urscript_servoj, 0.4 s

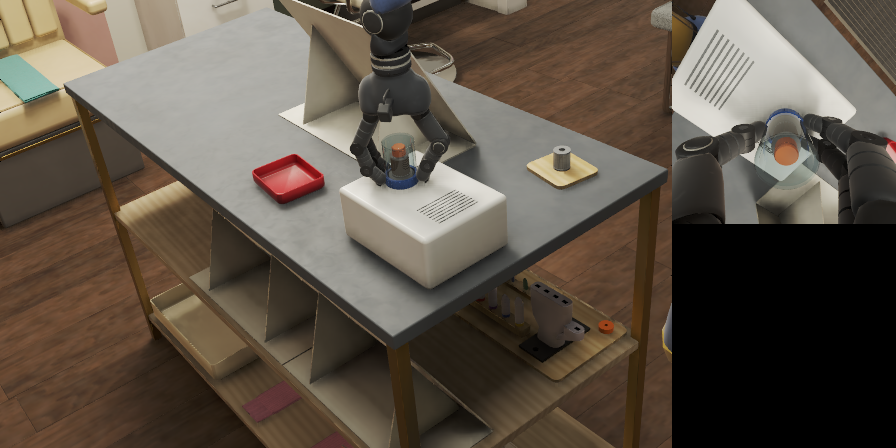R joints 119 9 -107 108 -69 23 161, 636 131 121, 0 1 -100, 87 49 1, 45, tips 0 -34 174, 15 34 177, -15 33 177. Torso joints 589. Base. Camera -237 979 844, 65 -52 -55, -69 -72 -14
servoj([2.0820, 0.1495, -1.8714, 1.8898, -1.1970, 0.4042, 2.8049])
rq_move(180)
set_thumb([0.000, -0.034, 0.174])
set_index([0.015, 0.034, 0.177])
set_middle([-0.015, 0.033, 0.177])
set_torso([0.589])
set_base([0.000, 0.000, 0.0000])

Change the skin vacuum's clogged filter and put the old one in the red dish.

servoj([2.0929, 0.1485, -1.8610, 1.8820, -1.2071, 0.4227, 2.7989])
rq_move(206)
set_thumb([0.000, -0.014, 0.170])
set_index([0.015, 0.014, 0.173])
set_middle([-0.015, 0.014, 0.173])
set_base([0.000, 0.000, -0.0001])
